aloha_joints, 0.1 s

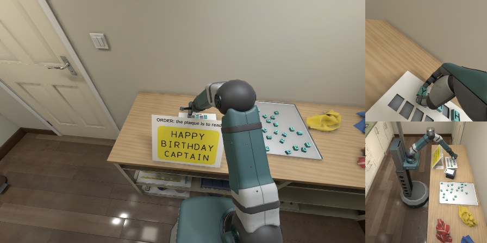R joints -17 46 95 3 17, 662 214 35, -4 17 -98, 100 7 -3, 14, tips 15 26 124, 15 64 125, 7 45 62. Torso joints 620. Base. Camera 16 182 747, 63 7 -77, 12 -99 0
[-0.303, 0.803, 1.659, 0.044, 0.298, 0.14, 0.015, 0.026, 0.124, 0.015, 0.064, 0.125, 0.007, 0.045, 0.062, 0.620, 0.000, 0.000, 0.000]

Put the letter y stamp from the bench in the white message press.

[-0.303, 0.805, 1.657, 0.045, 0.299, 0.18, 0.015, 0.023, 0.124, 0.015, 0.068, 0.125, 0.007, 0.045, 0.062, 0.620, 0.000, 0.000, 0.000]
